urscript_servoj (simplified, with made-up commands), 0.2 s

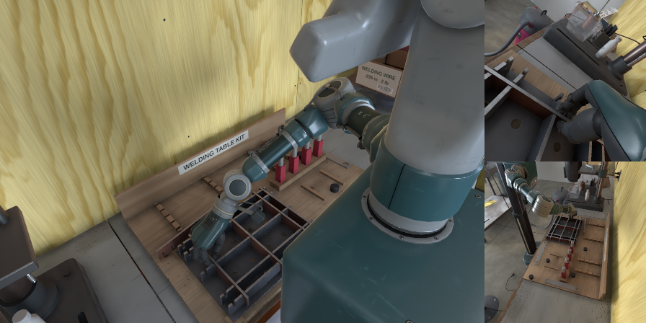R joints 81 40 -117 104 106 -22 -43, 434 4 56, 0 10 -99, 6 99 10, 1, tips 15 39 124, 24 55 125, 6 55 125, -10 42 56, -22 41 51. Torso joints 795. Base. Camera 17 239 749, 58 -53 -62, -70 -71 -6
servoj([1.4075, 0.7006, -2.0362, 1.8094, 1.8476, -0.3889, -0.7481])
rq_move(251)
set_thumb([0.015, 0.039, 0.124])
set_index([0.024, 0.055, 0.125])
set_middle([0.006, 0.055, 0.125])
set_ring([-0.010, 0.042, 0.056])
set_little([-0.022, 0.041, 0.051])
set_torso([0.795])
set_base([0.000, 0.000, 0.0000])

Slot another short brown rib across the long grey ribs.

servoj([1.4114, 0.6999, -2.0371, 1.8124, 1.8450, -0.3894, -0.7426])
rq_move(246)
set_thumb([0.015, 0.037, 0.124])
set_index([0.024, 0.056, 0.125])
set_middle([0.006, 0.057, 0.125])
set_ring([-0.011, 0.042, 0.057])
set_little([-0.021, 0.041, 0.051])
set_base([0.000, 0.000, -0.0001])
